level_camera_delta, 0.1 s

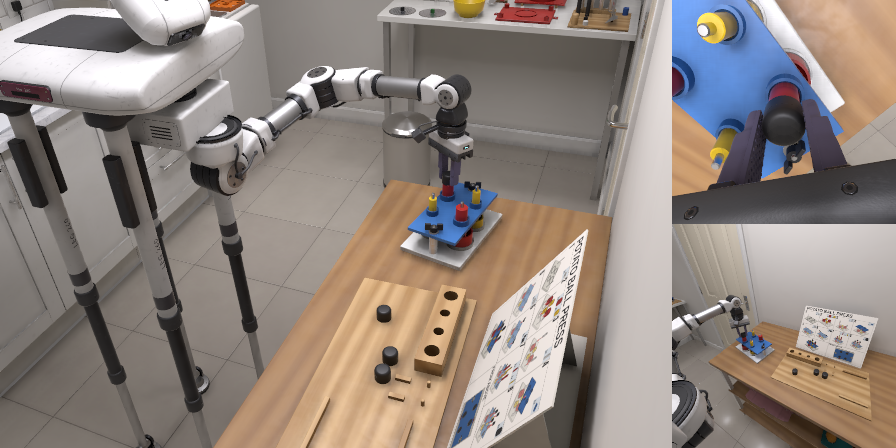R 228 830 1337, 0 100 -1, -51 0 86, 31. Base. Camera 967, -3 58 81, 100 6 0

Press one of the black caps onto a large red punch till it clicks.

R500512500500500500489 B500500500
